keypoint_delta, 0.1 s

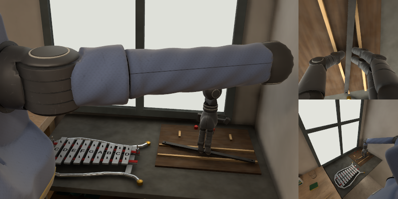R 259 785 1245, -1 100 -4, -36 -4 -93, 19, tips 0 -21 177, 15 20 178, -15 20 178. Base. Camera 827, 1 41 91, 100 -2 0

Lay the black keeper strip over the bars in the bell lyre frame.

R499508500499500495502500504t500500500i500500500m500500500 B500500500
